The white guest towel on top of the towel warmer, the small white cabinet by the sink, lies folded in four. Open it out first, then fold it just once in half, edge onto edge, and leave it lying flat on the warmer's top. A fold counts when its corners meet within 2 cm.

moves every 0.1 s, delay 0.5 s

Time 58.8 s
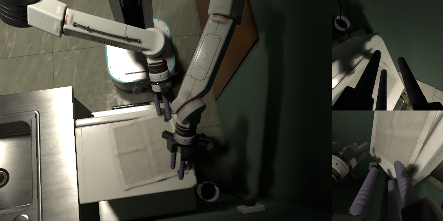C576 R504733301519561423409539509048e400663367 L515733253495569428495428431048e549666390

R458501488499495499500 L457501492e467514487
R461501488499496500503 L459500492498500500503
R460501488498496500500e460508510 L459500493498500501500
R459500488498495500503e460510512 L459500492497499501504
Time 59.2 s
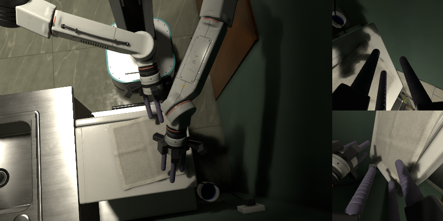C576 R492733297523560423408540504055e386665368 L503734249495568427496427432056e539667386

R458500488499495500500e461514512 L458501492
R461501489499496499500e466513512 L460500493498500499500
R477500494e481508507 L476499497
hold
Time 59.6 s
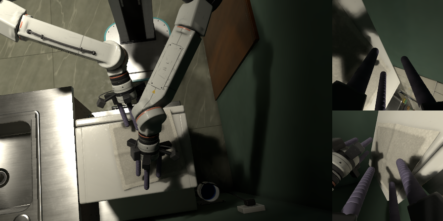C576 R473735291529558424409540497061e366668371 L483735245496567426496425434063e525671382

R504498501 L505498502499500501500
hold
hold
hold
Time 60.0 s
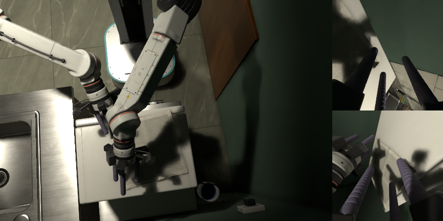C576 R457735286534557425409541491064e351673377 L467736241497565424496424435067e511678379

hold
hold
R503499502 L503498503
L504498503
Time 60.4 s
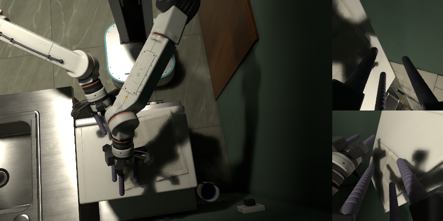C576 R458735286533557425409541491064e351672377 L468735241496564424497424436067e511678379

hold
R501498501
hold
L501499502
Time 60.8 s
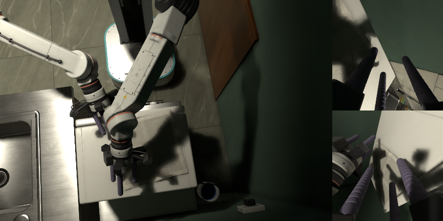C576 R457735286533557425409541491064e351672377 L467735241496564424497424436067e511678379

R501503502 L502503502
R501511501501500499500 L502510502500500499500
R500515501 L501514502499500498500
R500513501 L500512502
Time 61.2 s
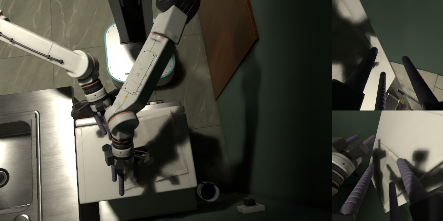C576 R458735286533557425409541491064e352672376 L468735241496564424497424436067e512677379

R500508501 L500508503500500500500
R501505502 L501505503
R502503503500500500490 L503503503500500500490
R504502504 L504503504
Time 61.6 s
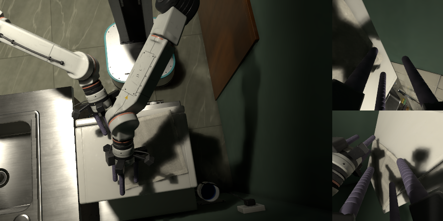C576 R458739286534557426410542491064e351675376 L468739241497564423496423436067e511679379

R504502504500500500480 L506504503500500500480
R505503504 L507503503
R505502504500500500490 L506502503500500500489
R505501505500500500490 L506503504
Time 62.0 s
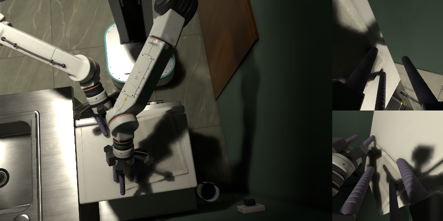C576 R458742286534557425410542491064e351676375 L468742241497564423495423436067e510680378

R505501505500500500490 L506502504500500500490
R505502505500500500490 L507502504
R504502504501500500490 L506502503500500500491
R504501504501500499500 L506503503
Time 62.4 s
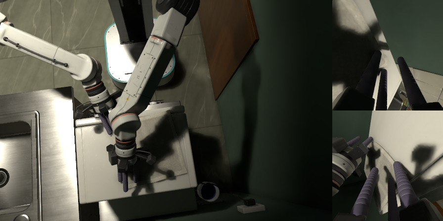C576 R459743287534557426410543491037e352677374 L470744242498564423495423436035e512679379

R504501504500500499492 L505502503500500499492
R504501504500500499492 L505502503500500499492
R503500503500500499494 L504501503500500500495
R502500502500500500494 L503501502501500500495
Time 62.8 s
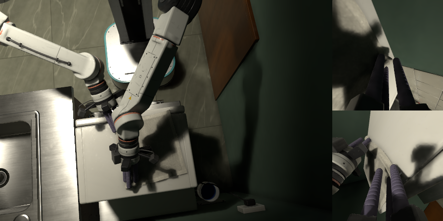C576 R461744289534558426410543491017e353677374 L473744243498564423495423436016e513677379

L503501502501500500495
hold
R500498500500501501500 L499499501500501500500
R498494499500503501500 L494495499500503501500
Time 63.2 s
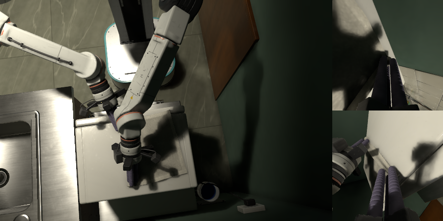C576 R462745290535557426411544492009e353678373 L474745243498564423494423437009e514676379

R498491499500504501500 L490492498500504502500
R498490499499504502500 L490490498500504502500
R498490500499504502500 L490489499500505502500
R498489500499505502500 L490489498500505502500
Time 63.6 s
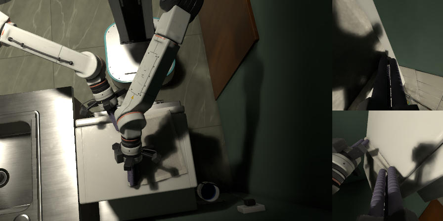C576 R462745290535557426410544492009e354677373 L474745243498564423493423436009e514676379

R498492500 L493492499499504501500
R500496500500502501500 L497496501
R500498501
hold
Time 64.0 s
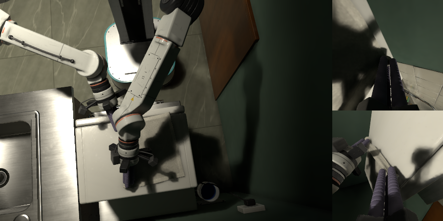C576 R461742289530557424409542496009e355675373 L470742242492565424492424436009e515678379

R501499502
hold
hold
hold
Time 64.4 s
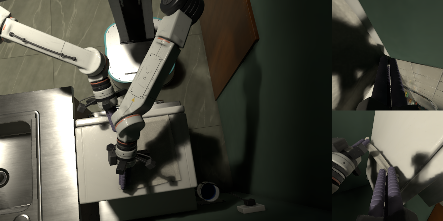C576 R460739288525558422409540501009e357672373 L467740241488564424490423437009e515680378

R502499496 L501498496500500501500
R504497491500500499500 L504496492501500501500
R511486495 L513487496
R519474503 L521474503
R527471508 L528470509e524486504
R531477510 L532476511e527490504
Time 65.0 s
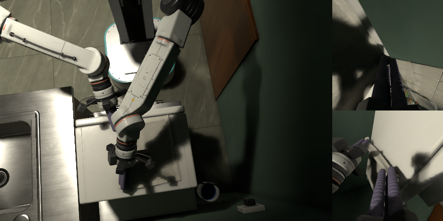C576 R460739287525557422409540500009e358672373 L467739240488564424490423437009e514682378

R533490508 L535490509
R534502506 L534502507
R532512507 L532513507
R528516507 L529517507
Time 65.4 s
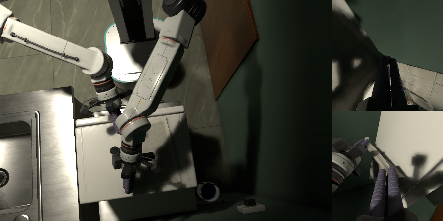C576 R468731287526557422409541500009e363668372 L475731239488565425490424436009e520678379

R523518507 L524518507
R518517506 L520518507
R513517505 L514517505
R509515503 L509515504
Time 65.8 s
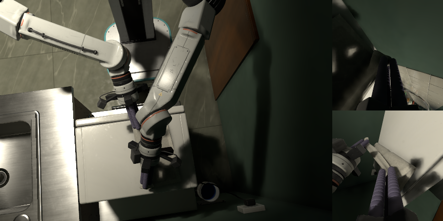C576 R482731290525558422409541501009e376667369 L490731242488565425490424436009e533673382

R504508502 L505509503e504511497
R501502502
hold
hold
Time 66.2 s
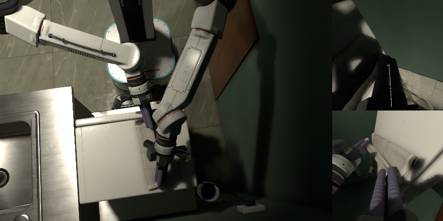C576 R491739292525557422409541500009e385670365 L499739244488565425490424436009e539674383

hold
hold
hold
hold
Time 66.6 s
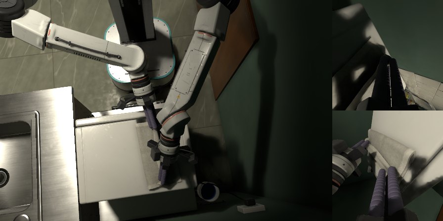C576 R493742292526557422409541500009e386672364 L501742245488565425490424436009e541675383

L498499501
R498498501
hold
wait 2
R502498502500500501511 L501497501499500500511
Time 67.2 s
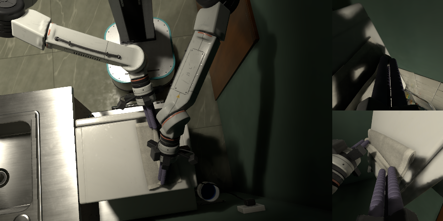C576 R493741292526557422409541500009e386672364 L500742244488565425490424436009e541675383

R505496502500500501527 L503495501499500500527
R507494501 L506493501
R509492501500500500521 L508491501500500500532
R511490502 L510490501
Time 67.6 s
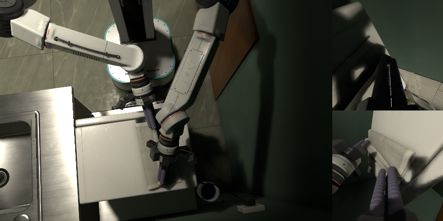C576 R492741292526557422409541500009e386672365 L500742244488565425490424436009e540675383

R512488502500500500504 L512489502500500500504
R513486503 L512486504
R511483505 L513482504
R497478512e497487506 L518474504
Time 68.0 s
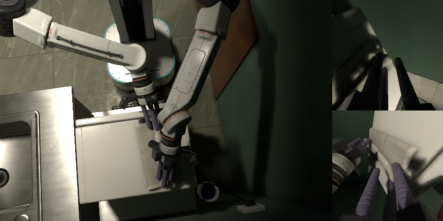C576 R495739292525558422409541500045e389670365 L502739244488564424490423436044e542675383

R481475520 L522468504
R469478519 L523468506499499499500
R464484514 L523474507500498499500
R460490507 L523479506500496500500e510500505
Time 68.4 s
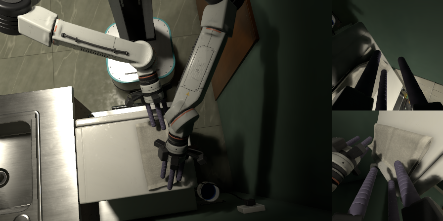C576 R500735292525558422409540501049e392669365 L507735244488564424490423436048e545674385

R457494503 L524483506500496500500e509499505
R456495502 L524485507500496500500e508497505
R456494502 L524483508500496500500
R456495503 L523483508500496500500
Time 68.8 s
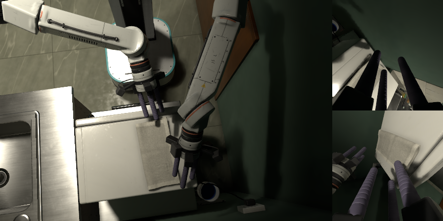C576 R492725299525557422409541500049e385662369 L518722246489564424490423437048e551670389

R460495503 L522484507500496500500
R475496502 L513491505
L504497503
R500500500 L502500501
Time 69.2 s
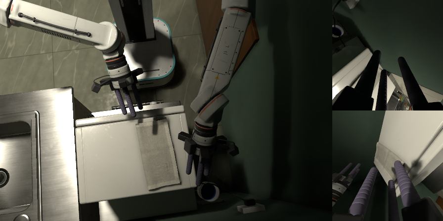C576 R473722300526558422409541500049e367661375 L529715248493564423495423436048e556667393

hold
hold
hold
hold
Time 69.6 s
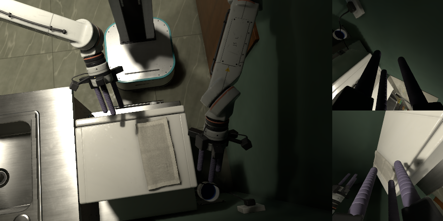C576 R459721301526558422409541500049e351663382 L536710251496564423497423436048e560664396

hold
hold
hold
L499499501
